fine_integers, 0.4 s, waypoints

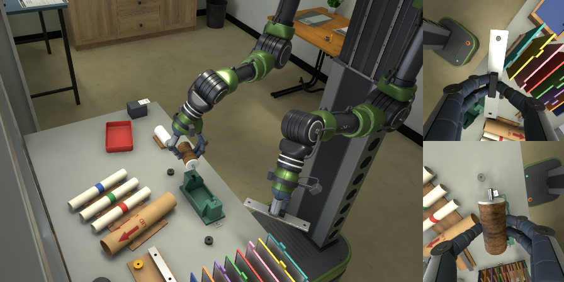R 580 -65 176, -3 1 -100, -98 19 3, 35, tips 0 -26 145, 12 27 147, -12 27 147. L 497 258 203, -6 -3 -100, 84 53 -6, 8, tips 0 12 145, 12 -13 146, -12 -13 146. Base. Camera 1007 665 921, -44 -63 -63, -85 53 7
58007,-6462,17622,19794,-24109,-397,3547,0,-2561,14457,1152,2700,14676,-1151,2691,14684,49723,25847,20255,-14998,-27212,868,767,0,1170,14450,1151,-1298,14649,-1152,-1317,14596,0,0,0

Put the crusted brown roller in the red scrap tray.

61072,-15979,17836,18309,-25308,-380,2080,0,-506,13695,1152,816,14083,-1151,806,14091,49738,25787,20291,-14997,-27211,858,0,0,-1053,13332,1151,856,13664,-1152,783,13496,6,-19,0
